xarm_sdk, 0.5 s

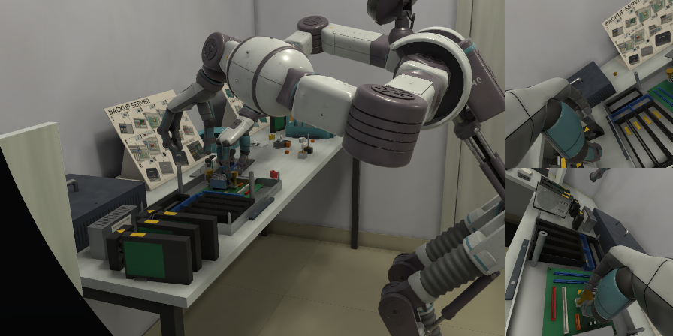R 631 146 854, 3 5 -100, 51 86 6, 8, tips 19 37 153, 25 77 156, 9 55 88. L 591 459 1016, 1 0 -100, -100 1 -1, 63, tips 22 -17 153, 30 -99 154, 6 -100 154. Base. Camera -33 1528 1325, 38 -88 -29, -92 -39 -4
right.set_servo_cartesian([630.5, 145.9, 853.7, 176.8, 0.3, 149.6])
right.set_gripper_position(60)
right.move_thumb(19.0, 37.2, 153.3)
right.move_index(24.8, 77.0, 155.8)
right.move_middle(8.9, 54.9, 87.6)
left.set_servo_cartesian([590.9, 458.7, 1015.5, -179.7, 0.0, -90.4])
left.set_gripper_position(447)
left.move_thumb(21.5, -16.5, 153.1)
left.move_index(30.2, -99.3, 154.4)
left.move_middle(5.7, -99.6, 154.1)
base.move(0.0, 0.0, 0.0)

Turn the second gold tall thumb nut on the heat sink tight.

right.set_servo_cartesian([629.7, 146.1, 854.2, 176.9, 0.3, 149.6])
right.set_gripper_position(94)
right.move_thumb(11.4, 34.9, 153.4)
right.move_index(33.7, 78.6, 156.0)
right.move_middle(8.9, 54.9, 86.8)
left.set_servo_cartesian([590.6, 458.7, 1015.7, -179.7, 0.0, -90.4])
left.move_thumb(21.4, -16.6, 153.1)
left.move_index(30.6, -98.7, 154.4)
left.move_middle(5.7, -99.7, 154.1)
base.move(0.1, -0.1, 0.0)
